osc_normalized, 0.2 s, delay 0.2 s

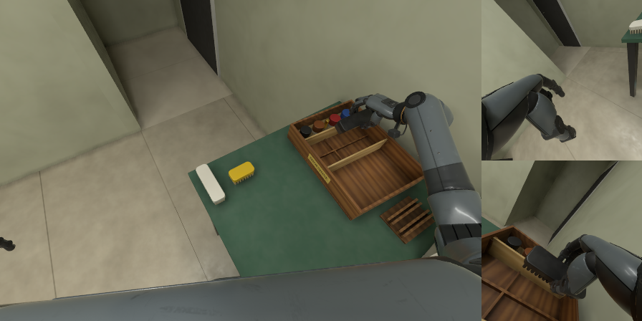R 616 -468 147, 29 11 -95, 89 34 31, 41, tips 17 17 124, 26 74 125, 6 74 125, -14 42 56. L 232 508 208, 0 1 -100, -100 -8 0, 46, tips 16 -4 123, 27 -88 125, 6 -44 75, -13 -40 66. Base. Head -6 58. Camera 119 -7 743, 52 -5 -85, -10 -100 0

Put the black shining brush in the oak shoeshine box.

[0.008, -0.008, -0.003, -0.006, -0.015, -0.004, 0.46, 0.000, 0.000, 0.000, 0.000, 0.000, 0.000, 0.000, 0.000, 0.000, 0.000, 0.000, 0.000, 0.000, 0.000, 0.000, 0.000, 0.000, 0.000, 0.05, 0.000, 0.000, 0.000, 0.000, 0.000, 0.000, 0.000, 0.000, 0.000, 0.000, 0.000, 0.000, 0.000, 0.000, 0.000, 0.000, 0.000]
